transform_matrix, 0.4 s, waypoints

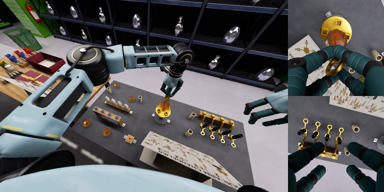R 340 -374 401, 0 0 -100, 0 100 0, 30, tips 19 -23 131, 19 23 131, -19 23 131, -19 -23 131. L 476 -73 319, 0 0 -100, 67 -74 0, 0, tips 21 2 130, 19 -7 132, -19 -1 130, -19 9 131. Base. Head 9 53. Camera 127 8 730, 60 10 -80, 15 -99 0
right matrix: -1.000 0.000 -0.001 0.340 0.000 1.000 0.003 -0.374 0.001 0.003 -1.000 0.401; gripper: 0.030; thumb: 0.019 -0.023 0.131; index: 0.019 0.023 0.131; middle: -0.019 0.023 0.131; ring: -0.019 -0.023 0.131
left matrix: 0.739 0.673 0.000 0.476 0.673 -0.739 0.005 -0.073 0.003 -0.003 -1.000 0.319; gripper: 0.000; thumb: 0.021 0.002 0.130; index: 0.019 -0.007 0.132; middle: -0.019 -0.001 0.130; ring: -0.019 0.009 0.131
base: 0.000 0.000 0.000
head: 0.154 0.918

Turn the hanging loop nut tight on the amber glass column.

right matrix: -1.000 0.026 0.017 0.350 0.026 1.000 -0.002 -0.388 -0.017 -0.002 -1.000 0.374; gripper: 0.029
left matrix: 0.678 0.735 0.001 0.477 0.735 -0.678 -0.003 -0.072 -0.001 0.002 -1.000 0.321; thumb: 0.019 -0.016 0.118; index: 0.019 0.025 0.110; middle: -0.019 0.025 0.110; ring: -0.019 -0.022 0.111
